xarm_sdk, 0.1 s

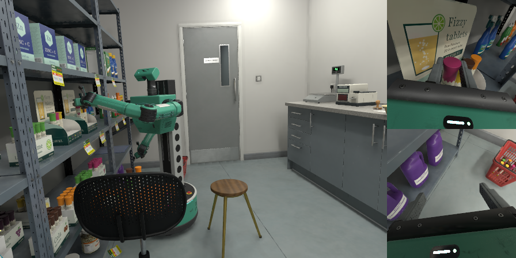R -68 -346 532, -43 -70 -57, -90 32 29, 110. L 582 -191 1098, -14 -98 -15, -99 14 0, 33. Base. Camera 1530 1391 1170, -81 -56 -17, -56 83 -5
right.set_servo_cartesian([-67.8, -346.1, 532.3, 152.8, -50.5, -88.0])
right.set_gripper_position(850)
left.set_servo_cartesian([581.9, -191.3, 1097.8, 178.9, -81.6, -97.2])
left.set_gripper_position(256)
base.move(0.0, 0.0, 0.0)

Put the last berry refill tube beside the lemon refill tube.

right.set_servo_cartesian([-67.8, -346.0, 532.4, 152.8, -50.5, -88.0])
left.set_servo_cartesian([584.6, -193.3, 1097.3, 179.4, -81.8, -97.5])
left.set_gripper_position(218)
base.move(0.2, 0.0, 0.0)
